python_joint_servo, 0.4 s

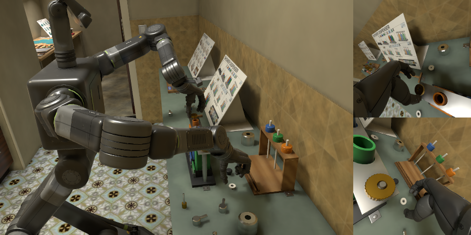R joints 106 52 -123 102 -105 31 -150, 526 -221 876, 0 1 -100, 87 50 0, 47, tips 15 16 124, 24 77 125, 6 78 125, -10 41 66, -21 39 59. L joints 112 21 -108 111 76 -98 132, 451 94 980, 0 0 -100, -71 -70 0, 53, tips 14 -8 125, 24 -76 125, 6 -76 125, -10 -40 66, -22 -39 59. Torso joints 278. Base. Camera 316 -964 1470, 5 90 -43, 99 -8 -7
right.servo_j([1.846, 0.910, -2.150, 1.772, -1.838, 0.547, -2.625])
right.gripper.move(0.047)
right.move_thumb(0.015, 0.016, 0.124)
right.move_index(0.024, 0.077, 0.125)
right.move_middle(0.006, 0.078, 0.125)
right.move_ring(-0.010, 0.041, 0.066)
right.move_little(-0.021, 0.039, 0.059)
left.servo_j([1.958, 0.372, -1.881, 1.940, 1.322, -1.719, 2.296])
left.gripper.move(0.053)
left.move_thumb(0.014, -0.008, 0.125)
left.move_index(0.024, -0.076, 0.125)
left.move_middle(0.006, -0.076, 0.125)
left.move_ring(-0.010, -0.040, 0.066)
left.move_little(-0.022, -0.039, 0.059)
torso.move(0.278)
base.move(0.000, 0.000, 0.000)

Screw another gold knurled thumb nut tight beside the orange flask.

right.servo_j([1.845, 0.911, -2.150, 1.769, -1.833, 0.545, -2.631])
right.move_index(0.025, 0.076, 0.125)
right.move_ring(-0.010, 0.040, 0.065)
right.move_little(-0.021, 0.040, 0.059)
left.servo_j([1.949, 0.372, -1.888, 1.878, 1.301, -1.702, 2.242])
left.gripper.move(0.035)
left.move_thumb(0.016, -0.026, 0.123)
left.move_ring(-0.010, -0.040, 0.065)
left.move_little(-0.021, -0.039, 0.059)
base.move(0.000, 0.000, 0.001)
